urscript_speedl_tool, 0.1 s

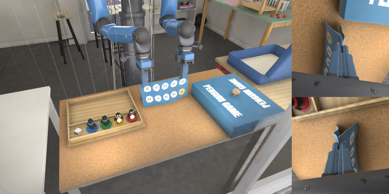R -6 529 743, 7 98 -18, -31 19 93, 2. L 190 526 806, 5 98 -18, 30 -19 -93, 2. Base. Camera 655, 0 64 77, 100 0 0

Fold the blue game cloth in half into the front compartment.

speedl(in_tool([0.103, -0.025, -0.193, 0.39, -0.01, 0.00]), a=5) # right
rq_move(255) # right
speedl(in_tool([-0.098, 0.022, -0.193, -0.39, 0.01, -0.08]), a=5) # left
rq_move(255) # left
set_base([0.000, 0.000, 0.00])
